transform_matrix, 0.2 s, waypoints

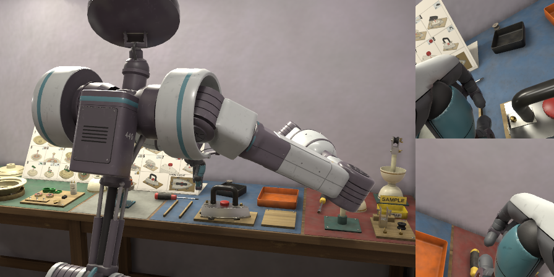R 832 -350 201, 36 -7 -93, 92 -16 37, 6, tips 24 39 133, 27 77 135, 9 54 93. L 615 22 118, 0 0 -100, -94 -34 0, 5, tips 25 -40 134, 26 -77 136, 9 -54 92. Base. Camera -988 -625 677, 92 35 -20, 36 -93 0
right matrix: 0.172 0.917 0.359 0.832 0.985 -0.158 -0.068 -0.350 -0.006 0.366 -0.931 0.201; gripper: 0.006; thumb: 0.024 0.039 0.133; index: 0.027 0.077 0.135; middle: 0.009 0.054 0.093
left matrix: 0.343 -0.939 -0.004 0.615 -0.939 -0.343 0.002 0.022 -0.003 0.003 -1.000 0.118; gripper: 0.005; thumb: 0.025 -0.040 0.134; index: 0.026 -0.077 0.136; middle: 0.009 -0.054 0.092
base: 0.000 0.000 0.000

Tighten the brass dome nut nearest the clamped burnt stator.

right matrix: 0.172 0.917 0.359 0.832 0.985 -0.158 -0.068 -0.350 -0.006 0.365 -0.931 0.201; gripper: 0.007; thumb: 0.024 0.040 0.133; index: 0.026 0.077 0.136
left matrix: 0.405 -0.915 -0.005 0.615 -0.915 -0.405 0.002 0.015 -0.003 0.004 -1.000 0.108; thumb: 0.026 -0.039 0.134
